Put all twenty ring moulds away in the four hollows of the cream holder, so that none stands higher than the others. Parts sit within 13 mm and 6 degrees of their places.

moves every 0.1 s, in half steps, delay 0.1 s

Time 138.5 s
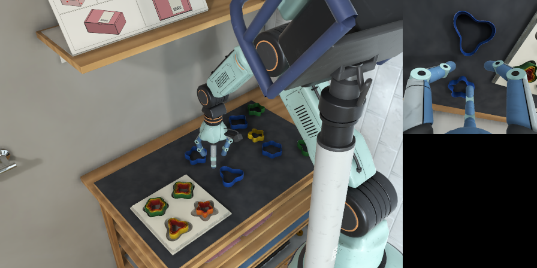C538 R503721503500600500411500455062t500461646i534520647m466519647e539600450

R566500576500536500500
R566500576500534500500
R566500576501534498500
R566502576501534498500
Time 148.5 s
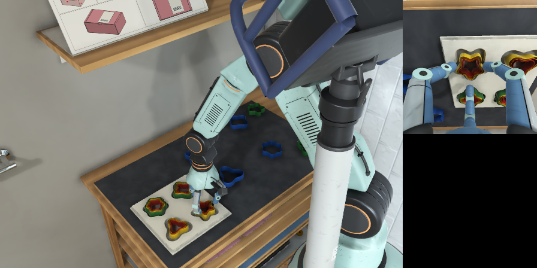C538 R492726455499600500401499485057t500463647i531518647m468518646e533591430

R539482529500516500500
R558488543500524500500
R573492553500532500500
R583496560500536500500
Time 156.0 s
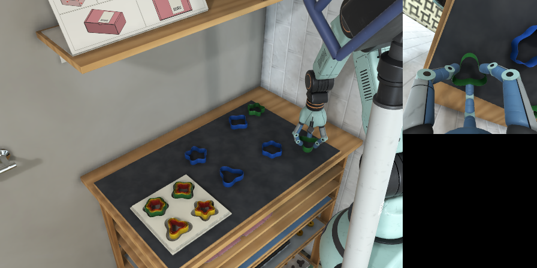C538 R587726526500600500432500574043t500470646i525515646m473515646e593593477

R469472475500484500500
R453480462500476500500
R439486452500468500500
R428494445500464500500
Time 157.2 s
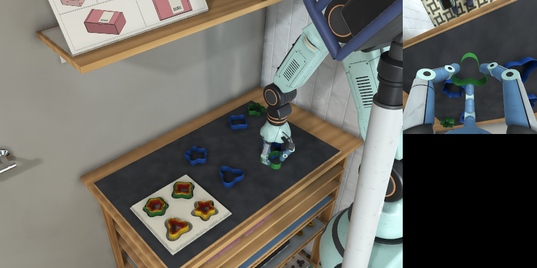C538 R548720495500600501401500513043t500470646i525515646m473515646e578585458

R425500440500460500500
R424500439500460500500
R424500439499460502500
R424500441499462502500i496497499m505498499
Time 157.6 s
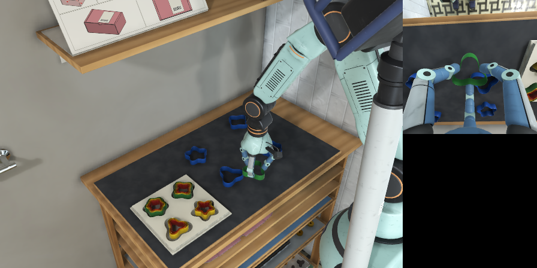C538 R532720482500600501401501484043t500470646i525515646m473515646e570586452

R424500441499462502500
R424500439499460502500
R425500440499462502500
R425500440499462502500
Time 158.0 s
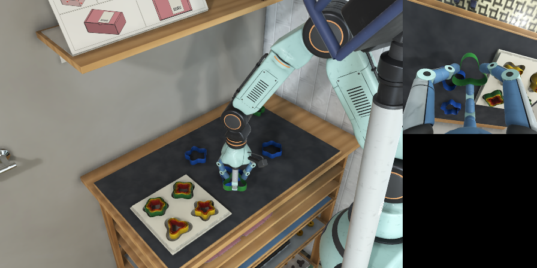C538 R515720469500600501410500456043t500470646i525514647m474515646e562588447

R425500440499460502500
R425500440499460502500
R424502439499462502500
R425502440500462500500
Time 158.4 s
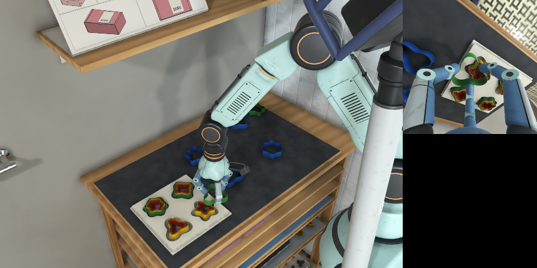C538 R499720456500600500427500432043t500470646i525514647m474515646e553592441

R427504441500462500500
R427508441499462502500
R431510445499466502500
R443510456499472502500
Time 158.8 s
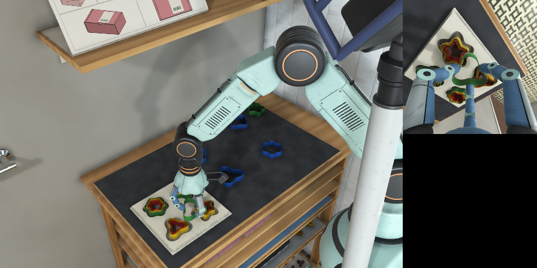C538 R482721443500600500450500414043t500470646i525514647m474515646e544598436

R460510467499478502500
R476508482499486502500
R488506492
R497504497500498500500
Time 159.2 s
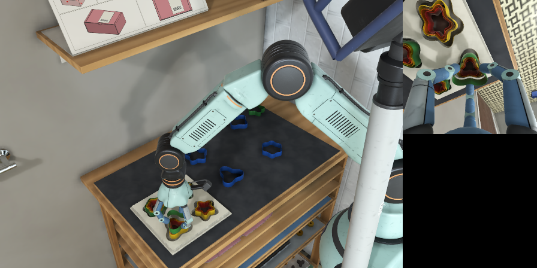C538 R473723436500600500465500406043t500470646i525514647m474515646e538604432

hold
R500500500
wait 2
R500500500499502502500
R499502502500502503500i494498498m504497498
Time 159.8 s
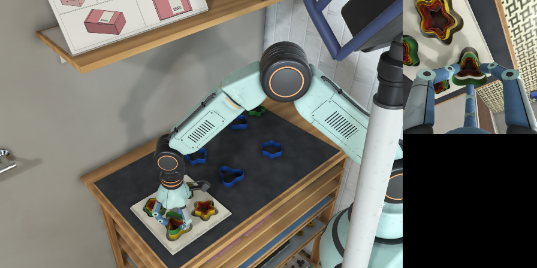C538 R472723435500600500466500406043t500470646i525514647m474515646e537604432

R499506502
R499508502
R500514500500502500500
R500516500
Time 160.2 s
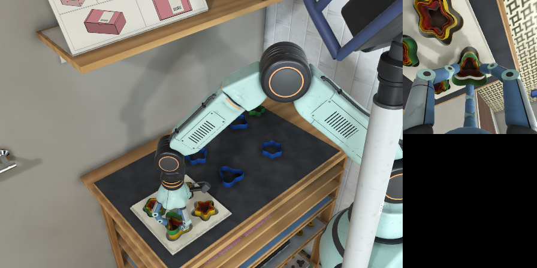C538 R472724436499600500465499406043t500470646i525515646m474515646e537604432

R500518500
R499518502
R500516500t500503500i496497499
R500512500
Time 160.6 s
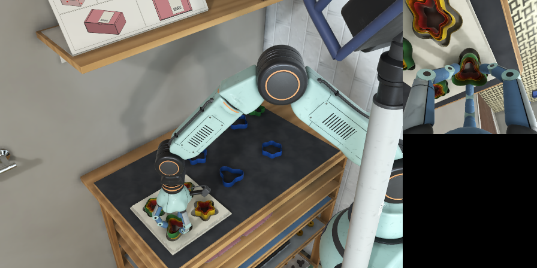C538 R472728436498600500464499407043t500470646i525515646m473515646e536606432

hold
R500502500
hold
hold
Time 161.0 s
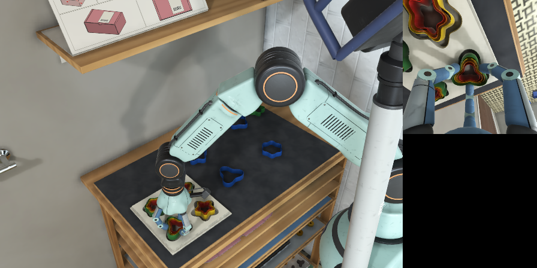C538 R472730436499600500464499407043t500470647i525514647m474515646e535607432

hold
R500502500t500502499i498499499m502499499
Rt500500499i499500500m501500500
Rt500498500i502501500m498501500
Rt500497500i503502500m497502500
hold
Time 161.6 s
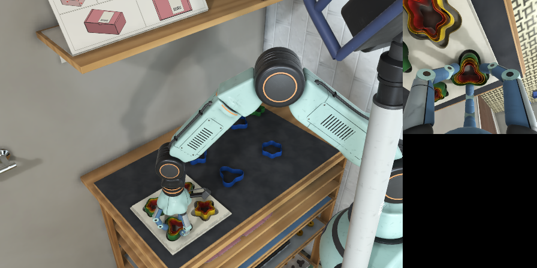C538 R472730436499600500464499407045t500469646i526515647m473515646e535607432

Rt500498500i503501500m499500500
hold
R500496500m500500501
R500492500
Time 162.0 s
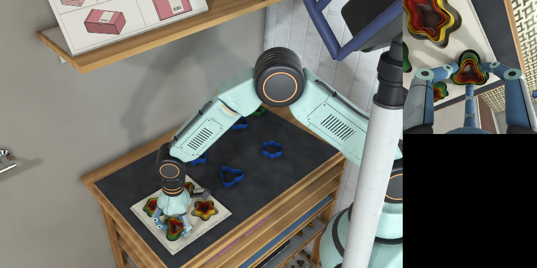C538 R472730436499600500464499407051t500466647i529516647m471516646e535607432

R500486500
R502480501
R502476504
R505476510t500494500i505503500m495503500
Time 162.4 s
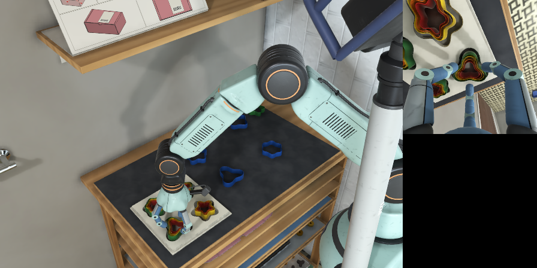C538 R472726436498600500464499407051t500466647i529516647m471516647e536606432

R510478525500504500500t500491500i508505500m492505500
R521480542500510500500
R531486564500514500500i504503500m496503500
R539492580500518500500
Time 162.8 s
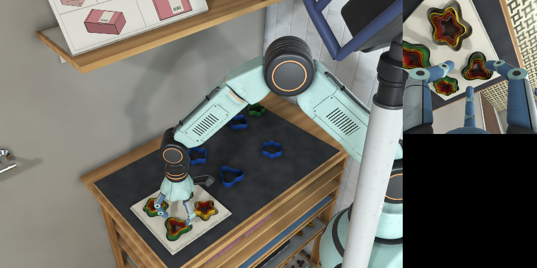C538 R475722443498600500460499409067t500458647i536521647m464521647e540602435

R541498589500520500500
R545500595500520500500
R548500595500522497500
R546498593501522498500
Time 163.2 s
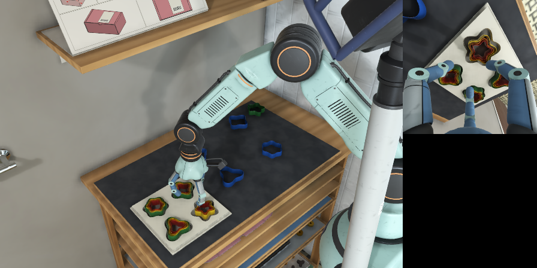C538 R485721462498600500447499415069t500457647i537521647m463521647e545599444

R546500593501520498500
R546502593500520500500
R545502595500520500500
R548500595501522498500
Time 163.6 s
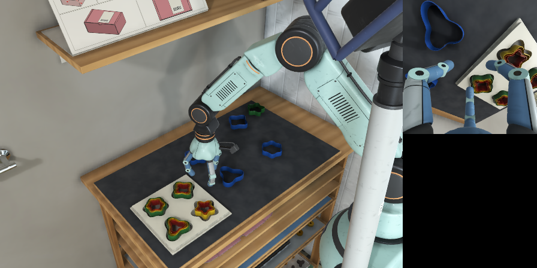C538 R495721482498600499434498425069t500457647i537521647m463521647e551598453

R548500595501522498500
R546500593501520498500
R545500595501520498500
R545500595501522498500
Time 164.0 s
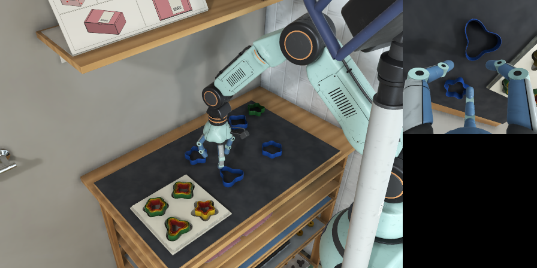C538 R506721503499600500423499436069t500457647i537521647m463521647e555600463

R546502593500522500500
R548502595500520500500
R546500593503520500500
R546500593501520498500
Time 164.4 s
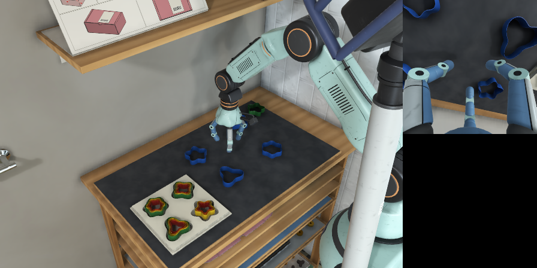C538 R516721523499600499414499449069t500457647i537521647m463521647e560603473

R545500595501522498500
R546502596501522498500
R546502593501520498500
R546502593502520501500
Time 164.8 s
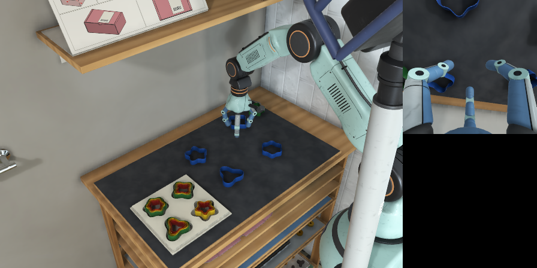C538 R526721544500600500407500464069t500457647i537521647m463521647e564610482

R546500593502520501500
R545500595501522498500
R546504596501522498500
R546506593500520500500
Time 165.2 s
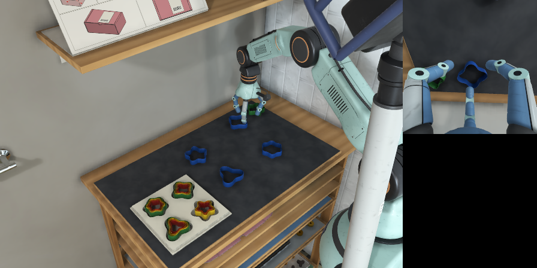C538 R536721564500600500402500479069t500457647i537521647m463521647e569619493

R545508592502520501500
R541510587503520500500
R535510570501516498500
R523508552501512498500
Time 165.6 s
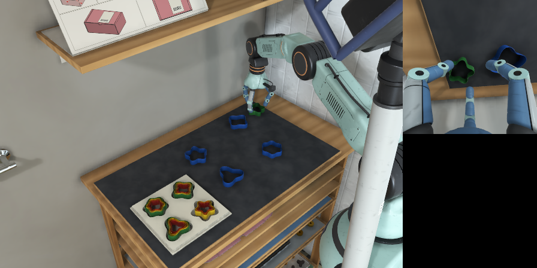C538 R546723583500600500400500493069t500457647i537521647m463521647e574636504

R515506532
R507504514502502501500
R500502506
hold
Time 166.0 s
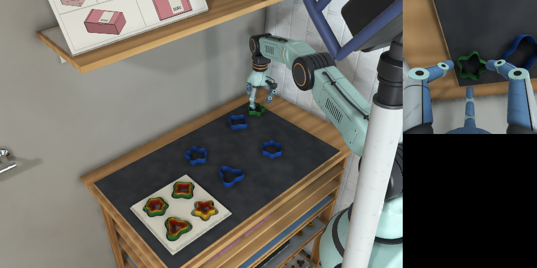C538 R549724589500600500400500497069t500457647i537521647m463521647e576647508

hold
hold
hold
R504500498
R505502497
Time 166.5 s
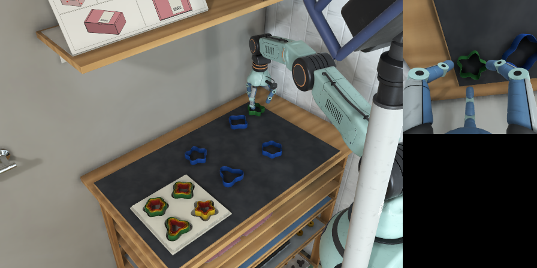C538 R548724589500600500400500497069t500457647i537521647m463521647e576648508

R504506498501502498500
R503510500
R501514498500500500500
R501518498
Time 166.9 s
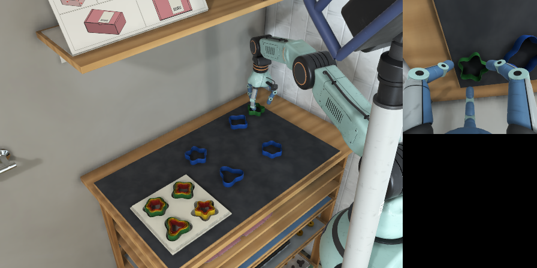C538 R549726589500600501400500498069t500457647i537521647m463521647e576646508

R500520500
R500520500t500505500i496497500m504497500
R500516500
R500510500t500505500i495497500m505497500
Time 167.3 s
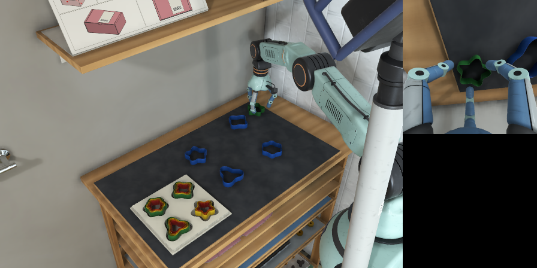C538 R550730589500600501400500498068t500458647i536521647m464521647e576648508

R500506500t500505500i495498500m505498500
Rt500505500i495498500m505498500
R500502500t500505500i499500500m501500500
Rt500502499i496497498m505497498
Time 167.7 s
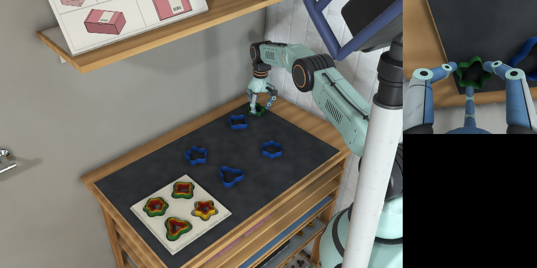C538 R550731588500600501400500498056t500465647i532519647m468519647e576649508

Rt500503499i494496498m506496498
hold
Ri494497499m505497499
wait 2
R500496500
R500490500
R500480500
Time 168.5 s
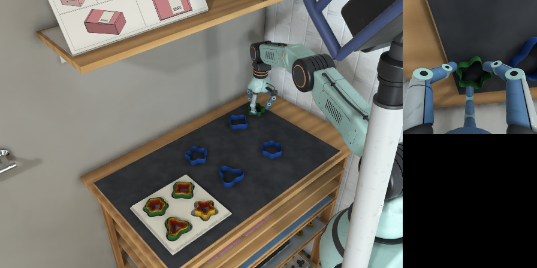C538 R550731588500600501400500498056t500464647i531518647m469518647e576648508

R500474500
R498470499
R497470492500498500500
R490470478500494500500
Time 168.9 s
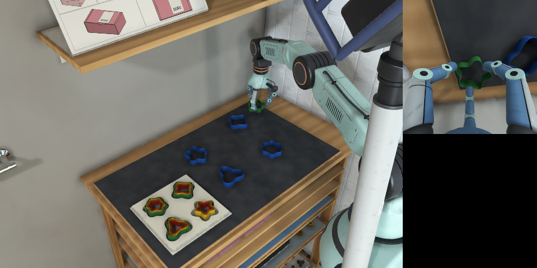C538 R549726588500600501400500498056t500464647i531518647m469518647e576646507

R483472459500492500500
R473480434500486500500
R466486414500482500500
R461492402500480500500
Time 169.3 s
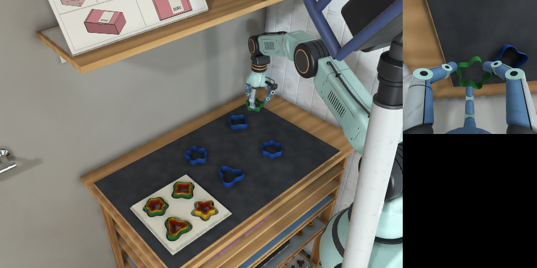C538 R546721580500600501400500491056t500464647i531518647m469518647e574631502

R458496397498478499500
R456500395498478499500
R456500395497478500500
R458500397497478500500
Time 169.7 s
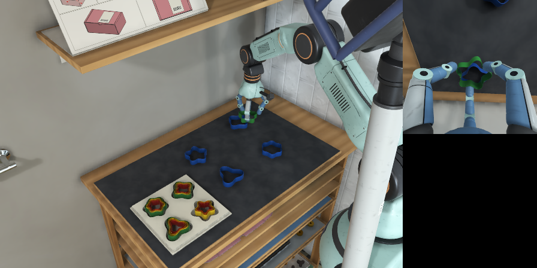C538 R537720558500600502403500476056t500464647i531518647m469518647e570614490

R458500397500478500500
R458500397500478500500
R458498397497478500500
R458498397497478500500
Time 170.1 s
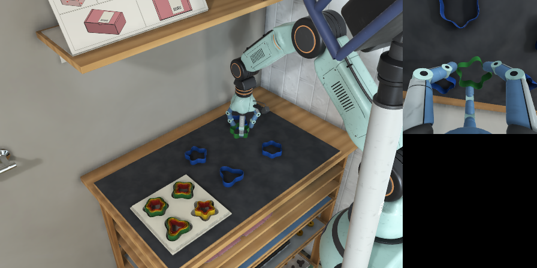C538 R527720536500600502408500460056t500464647i531518647m469518647e566604478

R458500397497478500500
R459500398500478500500
R458500397500478500500
R458500397497478500500
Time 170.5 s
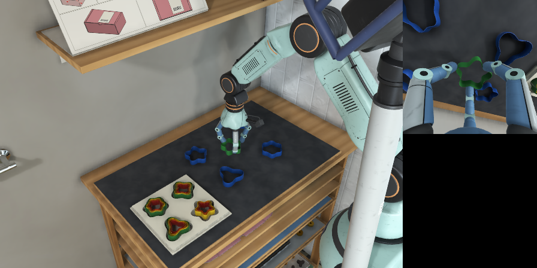C538 R518720513500600501416500445056t500464647i531518647m469518647e562598467

R458500397497478500500
R458498397499478502500
R456500395499478502500
R458502397500478500500
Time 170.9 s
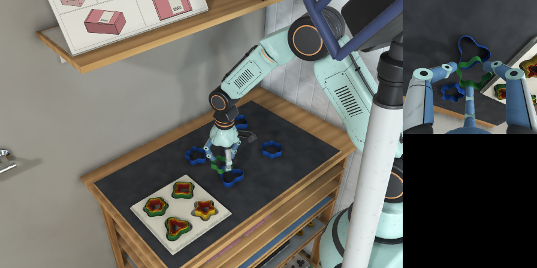C538 R508720491499600501426500432056t500464647i531518647m469518647e558595457

R458504397498478499500
R459508401497480500500
R463512409499480502500
R469512426499484502500
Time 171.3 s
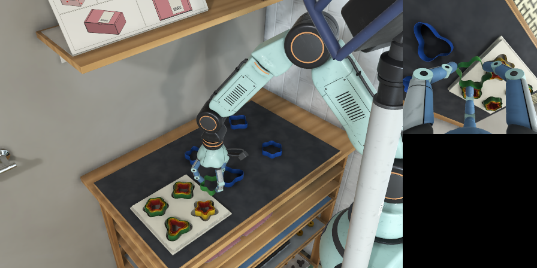C538 R499721468500600501438500421056t500464647i531518647m469518647e553594447

R476510442499488502500
R485508466
R493506483498496499500
hold
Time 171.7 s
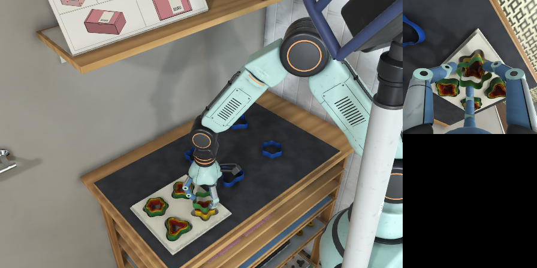C538 R494723456499600501446500416056t500464647i531518647m469518647e549595442

hold
hold
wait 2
R500502500
R503502500
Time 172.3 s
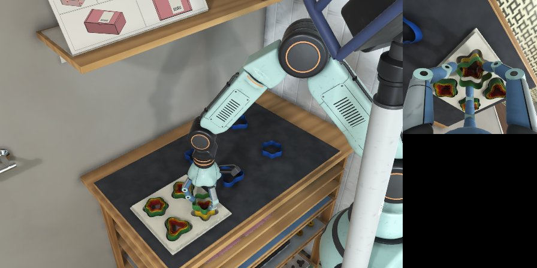C538 R493723455500600500447500415056t500464647i531518647m469518647e549596442

R504504498
R503508500
R500514500
R500518500
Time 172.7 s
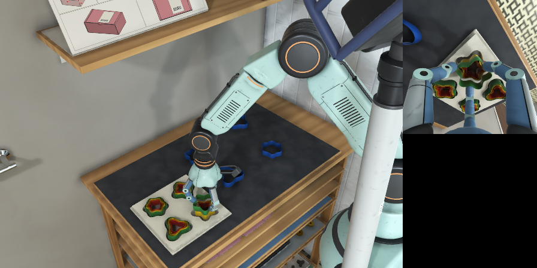C538 R494724455499600500447500415056t500464647i531518647m469518647e548596442

R500518500
R500516500
R500514500
R500512500
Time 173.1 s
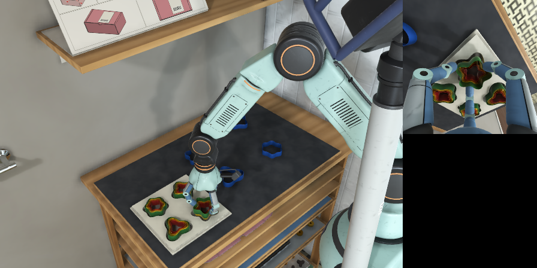C538 R494728455500600500447500415056t500464647i531518647m469518647e546598442

hold
R500502500
Rt500504499i495498499m506498499
hold
hold
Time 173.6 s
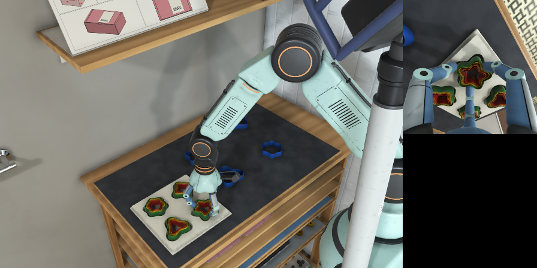C538 R494730455500600500447500415056t500464647i531518647m469518647e545599443

R500502500t500502499i497499499m503499499
Rt500499500i500499500m500499500
Rt500497500i502501500m498501500
Rt500496500i503502500m496502500
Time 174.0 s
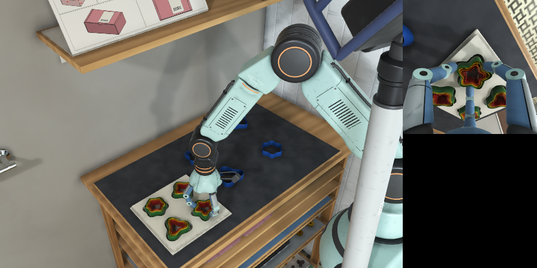C538 R494730455500600500447500415057t500464646i532518647m468518647e545599443

Rm497502500
Rt500498500
hold
R500498500
R500492500
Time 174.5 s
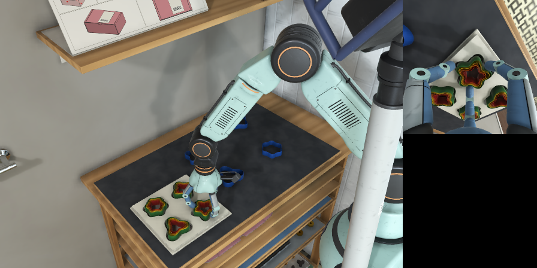C538 R494730455500600500447500415064t500460646i535520647m465520647e545599443

R500486500
R500482500
R502478501500502500500
R506476508500504500500t500495500i504503500m496503500
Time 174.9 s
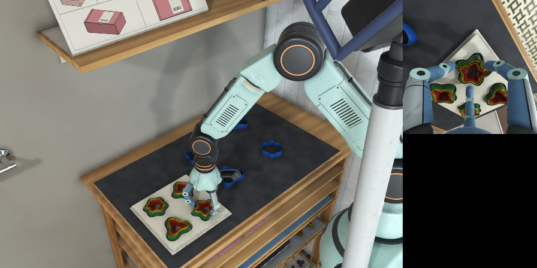C538 R494727455499600500447500415064t500460646i535520647m465520647e547597442

R518478521500510500500
R532482536500516500500i504502500
R546488554500524500500
R557494568500532500500
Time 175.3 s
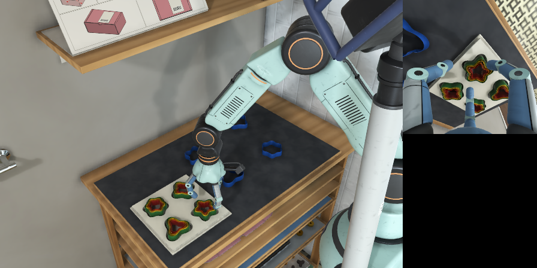C538 R498723459499600500441500419072t500456646i538522647m462522647e552594443

R566496576500536500500
R569500579500536500500
R569500582501536498500
R569500579500536497500
